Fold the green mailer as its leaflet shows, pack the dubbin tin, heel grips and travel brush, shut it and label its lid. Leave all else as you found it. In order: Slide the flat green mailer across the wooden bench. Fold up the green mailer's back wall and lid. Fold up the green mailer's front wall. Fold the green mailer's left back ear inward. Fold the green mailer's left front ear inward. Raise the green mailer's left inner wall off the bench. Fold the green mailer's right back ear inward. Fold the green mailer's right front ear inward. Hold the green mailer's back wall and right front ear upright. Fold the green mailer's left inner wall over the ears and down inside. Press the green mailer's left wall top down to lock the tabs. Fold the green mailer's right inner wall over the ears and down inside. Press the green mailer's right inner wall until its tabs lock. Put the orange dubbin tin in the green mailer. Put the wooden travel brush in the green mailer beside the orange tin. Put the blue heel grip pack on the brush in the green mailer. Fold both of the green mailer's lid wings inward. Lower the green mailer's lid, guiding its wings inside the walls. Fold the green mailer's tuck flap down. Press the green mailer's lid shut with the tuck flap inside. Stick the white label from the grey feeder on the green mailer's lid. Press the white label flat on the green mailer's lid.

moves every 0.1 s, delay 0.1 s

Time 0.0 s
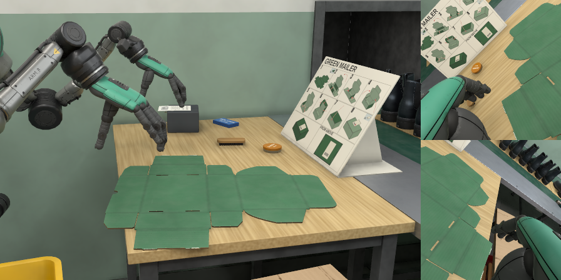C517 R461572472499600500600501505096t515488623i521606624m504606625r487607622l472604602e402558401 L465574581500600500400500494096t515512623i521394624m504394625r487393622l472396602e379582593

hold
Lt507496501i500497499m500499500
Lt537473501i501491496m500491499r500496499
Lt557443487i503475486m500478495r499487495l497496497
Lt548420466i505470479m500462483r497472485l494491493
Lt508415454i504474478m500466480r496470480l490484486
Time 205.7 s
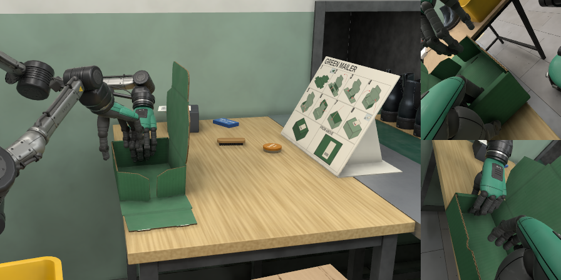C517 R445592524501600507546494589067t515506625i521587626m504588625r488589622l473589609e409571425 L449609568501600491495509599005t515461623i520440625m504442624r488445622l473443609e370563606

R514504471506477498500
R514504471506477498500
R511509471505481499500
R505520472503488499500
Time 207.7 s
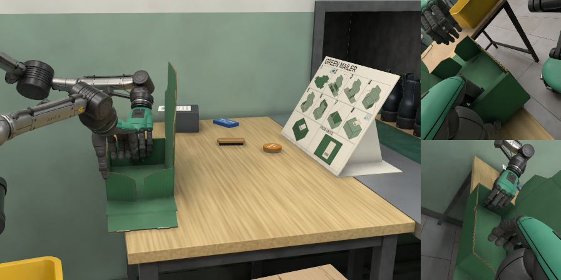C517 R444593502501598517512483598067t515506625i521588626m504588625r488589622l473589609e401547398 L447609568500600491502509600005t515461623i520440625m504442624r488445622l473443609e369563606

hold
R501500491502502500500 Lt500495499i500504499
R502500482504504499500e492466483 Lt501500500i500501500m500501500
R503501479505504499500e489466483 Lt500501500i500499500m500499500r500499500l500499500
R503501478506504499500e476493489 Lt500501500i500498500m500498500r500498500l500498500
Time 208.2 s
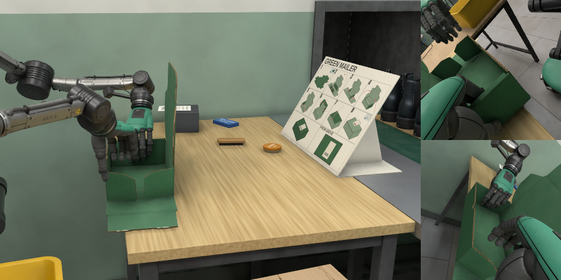C517 R445593499502598520515480597067t515506625i521588626m504588625r488589622l473589609e399541395 L447609568500600491502509600006t515462624i520440625m504442624r488445622l473443609e369563606

R504501472508505499500e455523493 Lt500502500i500498500m500497500r500497500l500497500
R503503468509507498500 Lt500502500i500497500m500497500r500496500l500497500
R501505471508509497500 Lt500510500i500492500m500491500r500487500l499489500
R498508480508510497500 L500499499501499500500t500515501i500487500m500486501l500487501
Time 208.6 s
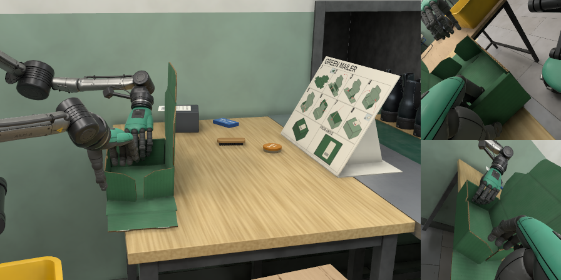C517 R447593488506595531521469593067t515506625i521588626m504588625r488589622l473589609e383546392 L447610568500600491502509600012t515465624i521437625m504439625r488442622l473440609e369563606

R496511489507511497500 L501500498503498500500t500519501i500484500m500483501r500486500l500484500
R494512495507512497500 L501500498504497500500t500519500i500483500m500482500r500485500l499481500
R493512496507512497500 L501499497504497500500t500519500i500483500m500483500r500480500l500481498
R493512496507512496500 L500499497504497500500t500518500i500483500m500483500r500479500l500483496
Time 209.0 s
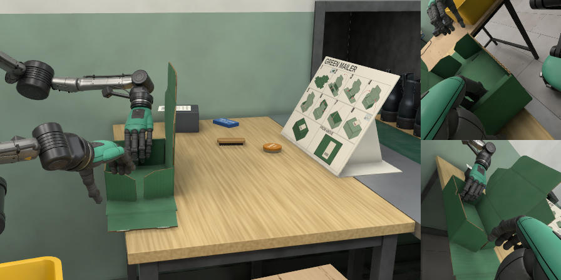C517 R446597483516590539534457584067t515506625i521588626m504588625r488589622l473589609e365554395 L447609567500600494499506600051t515485625i521418626m504420625r488424622l472419610e369563606

R493512497507513496500 L500499497504497500500t500518499i500483499m500483500r500481500l500486494
R493512497507513496500 L501500497504496501500t500515498i500488498m500485500r500487500l500489495
R493513498507512496500 L501500497504497501500r500491500l500493496
R494515502507512496500 L501499497504497500500r500495499
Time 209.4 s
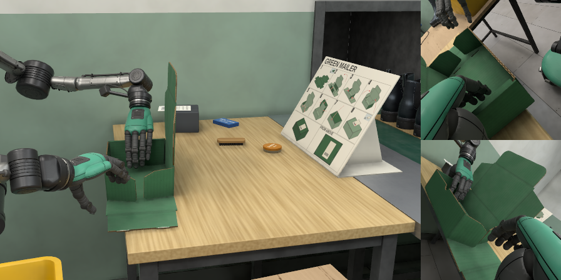C517 R443602481529585544546447571067t515506625i521588626m504588625r488589622l473589609e348559402 L447609566499600500494500600096t515508624i521396625m504397626r488399622l473401605e369563607

R496517508506512496500 L501499497504497500500
R498519513505513496500 L500500497504497500500
R499520517505513496500 L501500497504497500500r500499500
R499521518505513495500e479519547 L501500497504497500500
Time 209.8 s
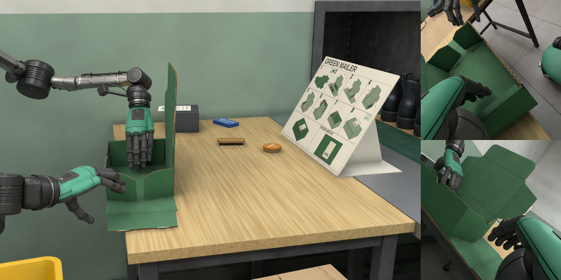C517 R442609484542579545554438557067t515506625i521588626m504588625r488589622l473589609e336567416 L448609565499600506490494599096t515512623i520399626m504394626r487394621l473398604e370563607

R500521518504512495500e480516551 L501499497504497500500
R502517516503509496500e489513542 L500500497504496500500
R509507511 L501499497504496500500
R514502506500499500500 L500501497503498501500
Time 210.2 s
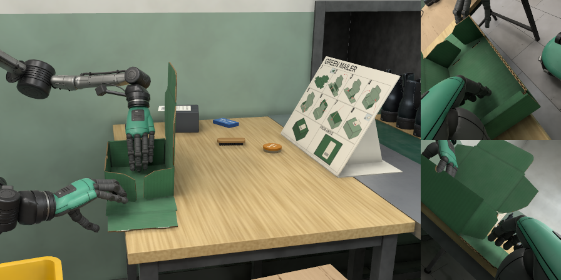C517 R442617491555573542558431543067t515506625i521588626m504588625r488589622l473589609e328574436 L448609564498599512485488598096t515512623i520399626m504394626r487393621l473398604e370562607

R517499504500496500500 L501502498502499500500
R516499505500496500500 L500505500
R514499506500496500500 L500507501500500500500
R510499505500494500500 L499507501
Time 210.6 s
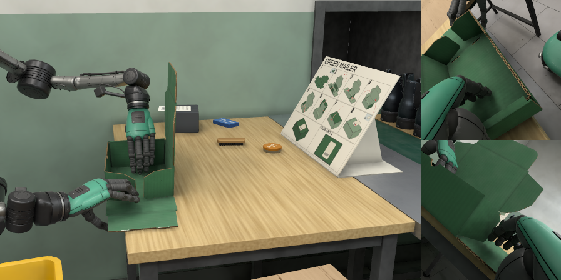C517 R449618494554572544557431545067t515506625i521588626m504588625r488589622l473589609e336577432 L448610564498599515483484597096t515512623i520399626m504394625r487393621l473398604e370563606

R504498505500490500500 L499508500
R500498506500487500500 L499508500
R499498506500485500500 L499508501
R499497506500485500500
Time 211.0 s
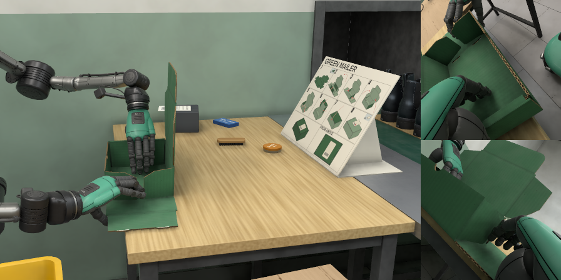C517 R451617496547572550550431552067t515505624i521588626m504588625r488589622l473589609e344579427 L448611563498599513483487598096t515512623i520399626m504395625r487393621l473398604e370563606

R499498506500486500500e522499485
R499496505500488500500e520498486 Lm500498501
R500492502500492501500e513497489
R501489500500496501500t500502500e507496491
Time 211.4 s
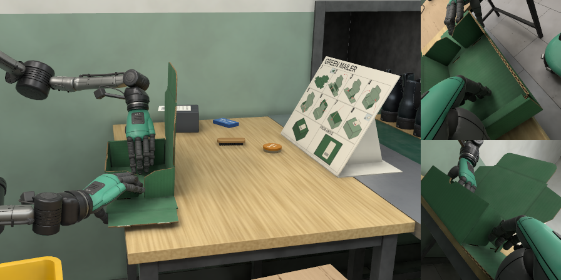C517 R449616499537572559539431561068t515504624i521588626m504588625r488589622l473589609e352578421 L448611563499599513483487598096t515512623i520399626m504395625r487393621l473398604e370563606

R501487499 Lm500497501
R501486499t500503500
R501486500
R501486501
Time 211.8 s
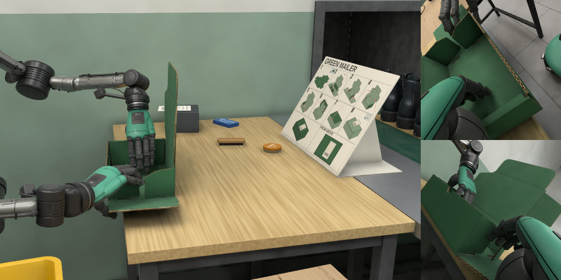C517 R449611498534572560537431562068t516505624i521588626m504588625r488589622l473589609e354577417 L448611564499599513482487598096t515512623i520399626m504394625r487393621l473398604e370563606

R500487502
R500490502
Lm501497501
hold
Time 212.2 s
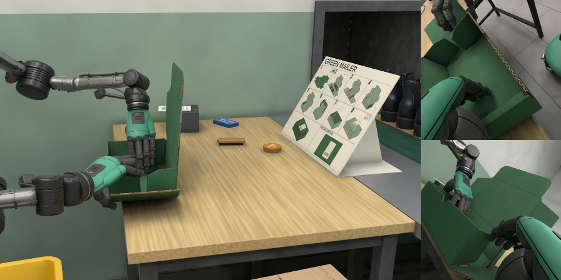C517 R449606499534572560537431562068t516505624i521587626m504588625r488589622l473589609e355575415 L449611563499599513482487598096t515512623i520399626m503394625r487393621l473398604e370563606

hold
R508489493500495500500t499503501 Lm501498501
R515478486500490500500
R516472485499489500500 Lm502499501
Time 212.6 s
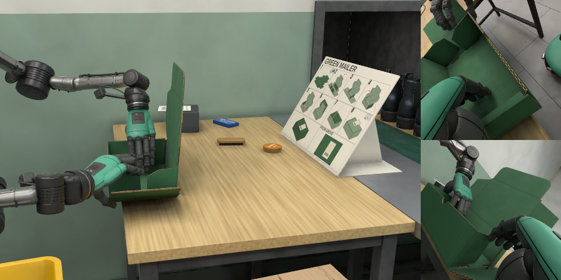C517 R450604498533572561535431563068t516504624i521588626m504588625r488589622l473589609e356575414 L449611564499599513482488598096t515512623i520399626m503393625r487393621l473398604e370563606

R513470488500490500500t499505500e525489483
R508468494502494499500 Lm503500502
R504469502503496499500
R501473519501488499500 Lm503500501
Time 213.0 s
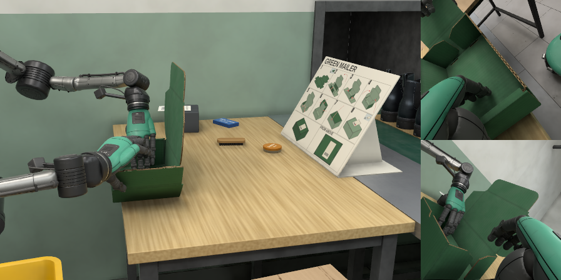C517 R455592493525571566526430566066t514506625i521588626m504588625r488589622l473589609e366571408 L449611564499599513482488598096t515512623i520399626m503392625r487393621l473398603e370563606

R500479534499478500500
R501487542498475501500t500502500 Lm504501501
R501494540498477500500 Lm504501501
R501498525498486500500t500501500e535500512
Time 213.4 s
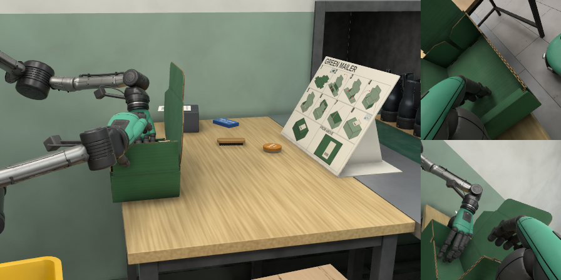C517 R455583506507571570509430571066t514507625i521588626m504588625r488589622l473589609e384571409 L449611563499599513482488598096t515512623i520399626m503392625r487393621l473398603e370563606

R500499506500497500500e510498501 Lm503501501
R500501483501509500500t501500500
R499503466503519500500t501500500 Lm503502501
R500509459503525500500t501499499
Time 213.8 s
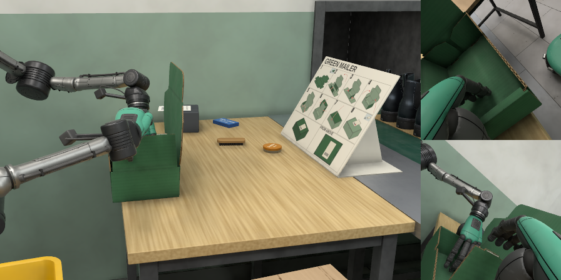C517 R455583509502572569503431572066t514507625i521588626m504588625r488589622l473589609e390570410 L449611564499599512482488598096t515512623i520399626m504392625r487393621l473398603e370563606

R501516459502527500500 Ll499498499
R502520466501526499500 Lm503502501
R502521474500523500500
R502519480500518500500t500500501
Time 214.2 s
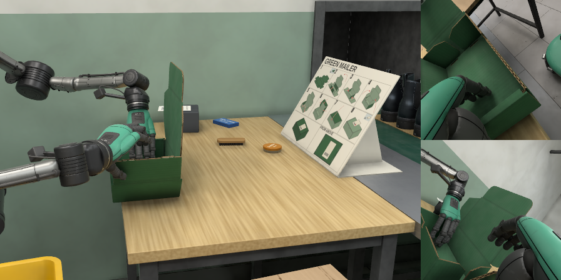C517 R456588493527570566528428564067t515506624i521588626m504588625r488589622l473589609e365570407 L449611563499599512482488598096t515512623i520399626m505393625r487393621l472396603e370563606

R501515485499514500500 Lm501503501
R501508491499508500500 Lm500503501
R501503497500503500500
Lm500503502
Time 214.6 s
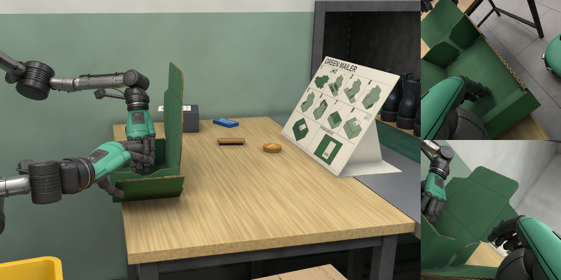C517 R456594486540570559540429557067t515506625i521588626m504588625r488589622l473589609e353571411 L449611563499599512482488598096t515512623i520399626m506393625r487393621l472396602e370563606

hold
Lm500504502
hold
Lm499504502
R501499501
hold
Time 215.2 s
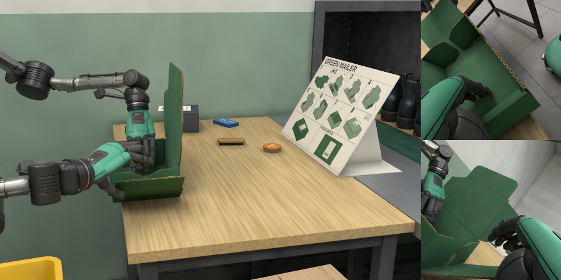C517 R456594486541570559540428557067t515506625i521588626m504588625r488589622l473589609e353571411 L448611563499599512483488598096t515512623i520399626m505393625r487393621l472396602e370563606

R501500501
Lm499504502
hold
R498501499e498497498
R492503497
R487503494 Lm499505502
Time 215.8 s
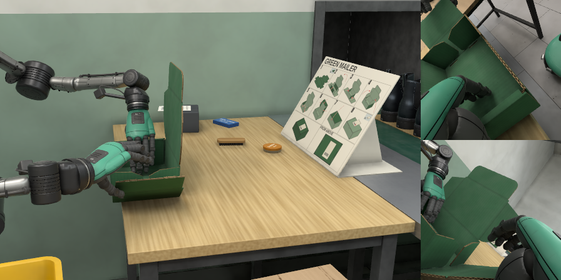C517 R456594486541570559540428557067t515506625i521588626m504588625r488589622l473589609e353571411 L448611563499599512483488598096t515512623i520399626m504393625r487393621l472396602e370563606

R484501491
R486497486499497501500
R489493480498492501500
R495493474496486502500
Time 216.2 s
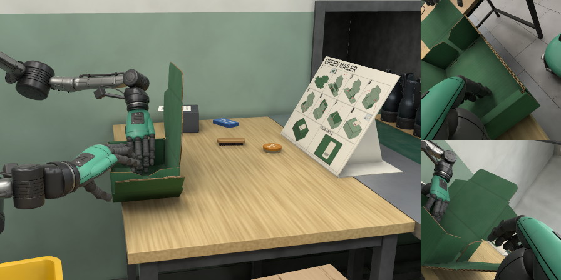C517 R450594482540570559540429558067t515506625i521588626m504588625r488589622l473589609e346569411 L448611563499599512483488598096t515512623i520399626m504393625r487393621l472396602e370563606

R500494470495480502500e527487477
R508495471495476502500
R515496474495475502500
R525499481495475502500
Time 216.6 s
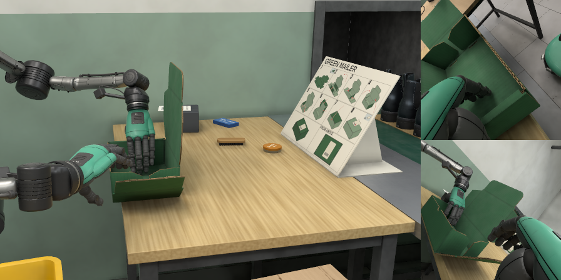C517 R448591470522574563524433570067t515506625i521588626m504588625r488589622l473589609e355564403 L448611563499599512483488598096t515512623i520399626m504393625r487393621l472396602e370563606

R535502489496475501500
R539503494497476500500e580483498
R536502495497480500500e570481504
R532502494497483500500e558491516
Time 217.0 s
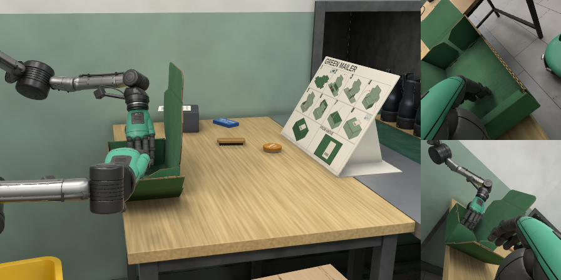C517 R460592464497578563497437578067t515506625i521588626m504588625r488589622l473589609e386559400 L448611563499599512483488598096t515512623i520399626m504394625r487393621l472396602e370563606

R525501496497487500500e543502521
R513500499498493500500 Lm499505501
R504501501499498500500
Lm499504501
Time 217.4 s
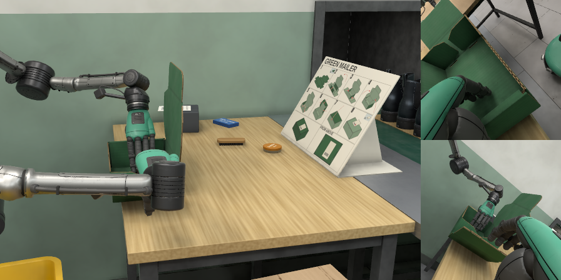C517 R469592462485580559483439578067t515506625i521588626m504588625r488589622l473589609e404558406 L448611563499599512483488598096t515512623i520399626m504394625r487393621l472396602e370563606

hold
R501505502
R501516505501500500500
R501525507
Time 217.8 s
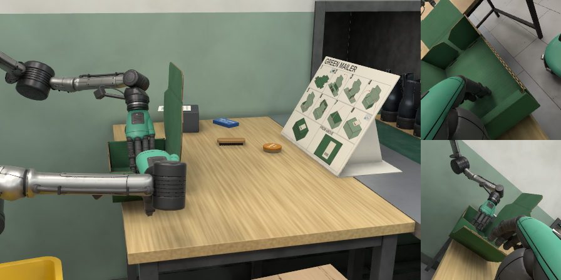C517 R469593462486580559483440578067t515506625i521588626m504588625r488589622l473589609e404558406 L448611563499599512483488598096t515512623i520399626m504394625r487393621l472396602e370563606

R501528508501500500500 Lm499505502
R499524512502500500500
R496514522503500501500
R495502529503500501500
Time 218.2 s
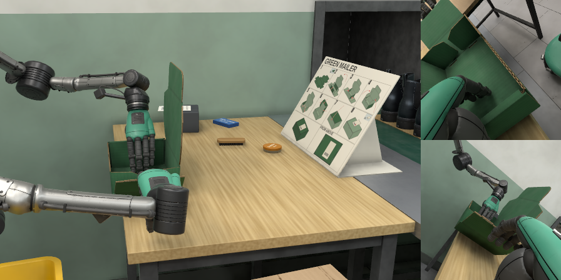C517 R469604466485578561483438576067t515506625i521588626m504588625r488589622l473589609e405563411 L448611563499599512483488598096t515512623i520399626m504394625r487393621l472396602e370563606

R494490530503500501500 Lm500504503
R494483529503501501500e495501498
R494481528503500500500
R494482528502500500500 Lm499505502
